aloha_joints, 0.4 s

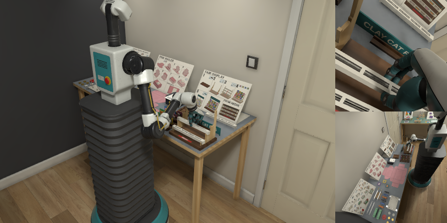R joints -17 22 127 13 -80 20, 325 -296 896, -15 4 -99, 98 -11 -16, 17, tips 15 30 124, 24 62 126, 6 63 125, -10 42 56, -22 42 51. Torso joints 445. Base. Camera -944 -1170 1798, 67 57 -47, 65 -76 0
[-0.301, 0.379, 2.214, 0.235, -1.403, 0.347, 0.18, 0.015, 0.030, 0.124, 0.024, 0.062, 0.126, 0.006, 0.063, 0.125, -0.010, 0.042, 0.056, -0.022, 0.042, 0.051, 0.445, 0.000, 0.000, 0.000]

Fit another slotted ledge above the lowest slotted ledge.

[-0.374, 0.384, 2.228, 0.186, -1.253, 0.366, 0.02, 0.016, 0.047, 0.119, 0.022, 0.053, 0.124, 0.006, 0.056, 0.122, -0.011, 0.042, 0.056, -0.021, 0.042, 0.052, 0.445, 0.000, 0.000, 0.000]
